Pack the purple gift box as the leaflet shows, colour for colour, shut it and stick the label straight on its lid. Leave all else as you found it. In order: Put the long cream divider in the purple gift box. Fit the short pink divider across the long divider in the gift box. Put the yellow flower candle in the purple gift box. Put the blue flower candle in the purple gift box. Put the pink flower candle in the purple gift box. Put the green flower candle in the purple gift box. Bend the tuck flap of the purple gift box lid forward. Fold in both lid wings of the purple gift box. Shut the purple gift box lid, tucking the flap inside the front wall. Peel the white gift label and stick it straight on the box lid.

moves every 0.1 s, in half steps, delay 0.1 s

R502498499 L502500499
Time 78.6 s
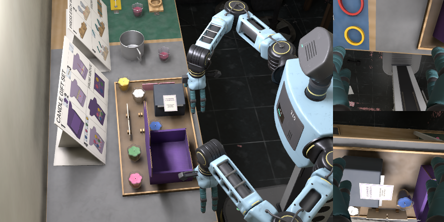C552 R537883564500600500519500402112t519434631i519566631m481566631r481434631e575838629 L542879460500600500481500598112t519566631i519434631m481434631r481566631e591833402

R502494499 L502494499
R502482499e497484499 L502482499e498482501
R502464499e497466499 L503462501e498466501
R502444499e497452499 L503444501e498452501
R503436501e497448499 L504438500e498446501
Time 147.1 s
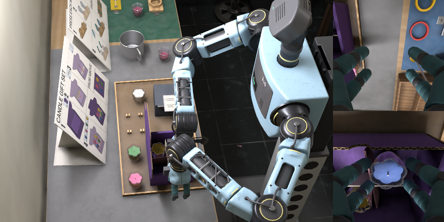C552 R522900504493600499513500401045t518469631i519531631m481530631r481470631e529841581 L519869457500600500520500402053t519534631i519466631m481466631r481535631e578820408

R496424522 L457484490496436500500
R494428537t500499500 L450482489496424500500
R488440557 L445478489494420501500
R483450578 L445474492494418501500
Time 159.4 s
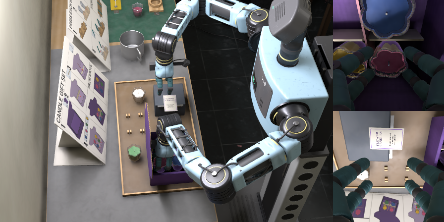C552 R507870565500600500512500401049t518467631i519533631m481533631r481468631e541824633 L506902502488599499512500401041t519528630i519471630m481471631r481529631e548830437

hold
R498494496498504496500t500512500i500488500m500488500r500511500
R493486490494508492500t500503500i500496500m500496500r500504500
R483472479487518482500t500507498i500489498m500489498r500511498
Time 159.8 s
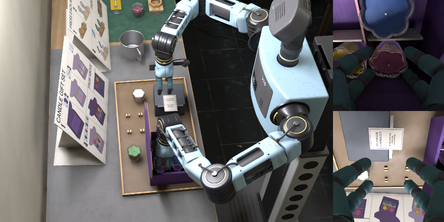C552 R507869565501600499510499401037t518474631i519527631m481527631r481473631e540824633 L506902502488599499512500401041t519528630i519471631m481471631r481529631e548830437

R473454469478530473500t500505500i500495500m500495500r500505500
R463440458470542463500t500505500 Li500496501
R459432449465548457500i500497501m500498501r500503501
R460434446463552453500t500503499i500495499m500495499r500505499
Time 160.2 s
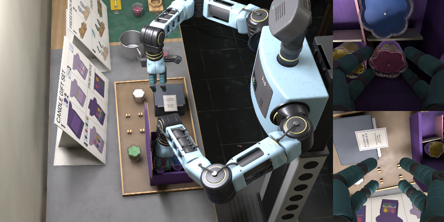C552 R501861558518597483489485402028t518478631i519522631m481522631r481478631e536824628 L506902502488599499512500401041t519528630i519471631m481471631r481529631e548830437

R464444446461552453500t500508497i500487496m500487496r500513496
R472458449462552452500t500502499i500497499m500497499r500503499e486506476
R479472453464550455500t500498501i500503501m500503501r500497501e492514484
R483482457466548459500t500496502
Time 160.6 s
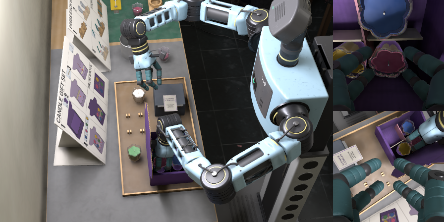C552 R496853549534583456455473415019t518481630i519516629m481516629r481484629e533825623 L506902502488599499512500401041t519528630i519470631m481471631r481529631e548830437

R488492463468544462500
R492500470467544461500i500502501
R493506477465546457500
R492510479463550453500
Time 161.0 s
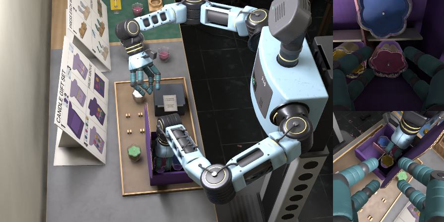C552 R494852543537565433429472435026t518479631i519521631m481521631r481479631e535830624 L506902502488599499512500401042t519528630i519470631m481471631r481529631e548830437

R490510480462554452500 Li500497501
R490510480462554452500 L502496499
R492510479461554453500 L502484499
R494510474464550455500 L504460498500498500500t500506500i500491501m500494500r500505500e497476495
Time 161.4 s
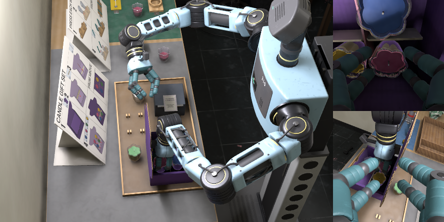C552 R492853539527539412408484464026t518479631i519521631m481521631r481479631e542838629 L506902502488599498512500401043t519528630i519469631m481471631r481529631e548830437

R498508465469544460500 L505428493500494500500i500494500
R504506453476534470500 L516406479500482500500t500506500i500497499r500505500
R505502444484522481500e505520493 L530394458500466500500i500500499m500497500
R509500442 L541392439500450500500t500502501
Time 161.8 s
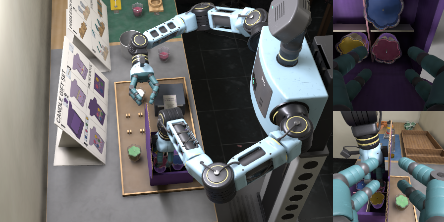C552 R491854532513521403401499486026t518479631i519521631m481521631r481479631e546843631 L507889500488599498520500402054t519534630i519464631m481466631r481534631e549824433

R509500446 L547392428499440498500
R514500462499502503500 L547394423499434498500
R521500480498500510500 L545394424499430498500
R535500494498500519500 L532396430499426498500e536456460
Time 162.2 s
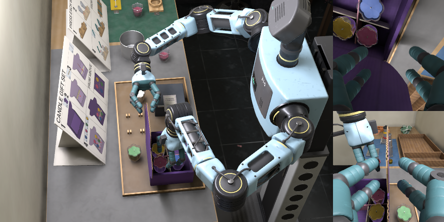C552 R493854525512519403401499488026t518479631i519521631m481521631r481479631e545844629 L514871488489599494553501415055t519535631i519465631m481465631r481535631e556817423

R549504504497500530500 L512398438499422498500e524456477
R560506508495500538500 L488404450499420498500e508456494
R567512509495500543500 L470412457499418498500
R569516508495500543500 L455426469499420498500
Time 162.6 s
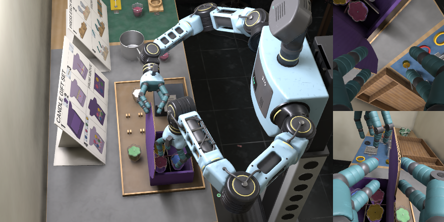C552 R502855526507519402403480489027t518479631i519522631m481521631r481479631e551845634 L514856478494599490584500446055t519535631i519465631m481465631r481535631e559810420

R569520508495498543500 L445442480500424500500
R562520507495498538500 L442470496498430501500
R550518506496498531500 L442500513498436501500
R536512504498498523500 L444532535498436501500
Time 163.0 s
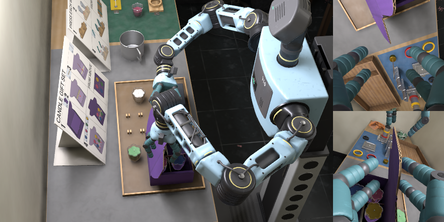C552 R511858527503518402410458490027t518479631i519522631m481521631r481479631e559846639 L505849477499599488599499484055t519535631i519465631m481465631r481535631e554807426

Ri500498499 L448560557498430501500
L452578573499426503500
R504500500 L453586581499422503500e448534584
Ri500497500 L455590585501420502500e454536588
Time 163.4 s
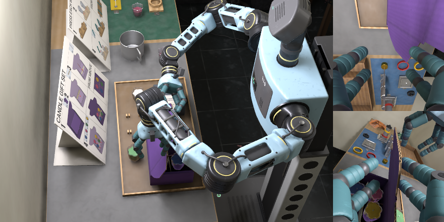C552 R513859527503518402412453489027t518479631i519522631m481521631r481479631e561846640 L496860487505599488597499525055t519535631i519465631m481465631r481535631e546811438

L456590587501420502500e460538594
L459590588502420504500e462538599
L458590586500420504500
L459588583500420504500
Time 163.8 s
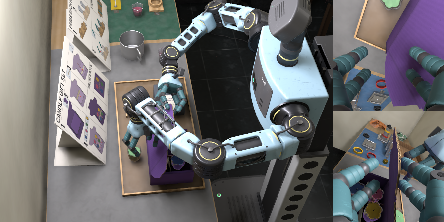C552 R514859528503518402412453489026t518479631i519521631m481521631r481479631e561846640 L489874501510599491576499565055t519535631i519465631m481465631r481535631e539817454

Ri500497499 L460584580500424504500
L467572568501436502500
L476556550501452502500
L487534531501470502500
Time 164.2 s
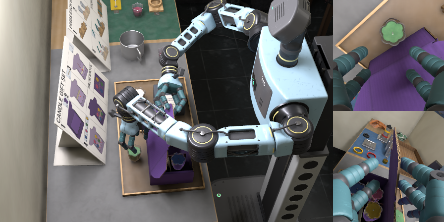C552 R513859528503518402412453489026t518479631i519521631m481521631r481479631e561847640 L482886513513599495545499589055t519535631i519465631m481465631r481535631e538824471

L495518516
hold
hold
L504500498499500503500
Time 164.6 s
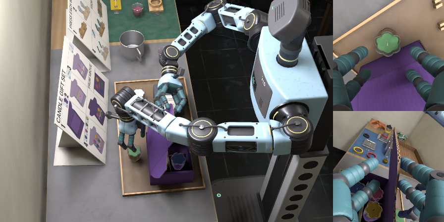C552 R514859528503518402412453489026t518479631i519521631m481521631r481479631e561847640 L481889515512599496539499592055t519535631i519465631m481465631r481535631e538825475

hold
hold
hold
Ri500499499 L504508498
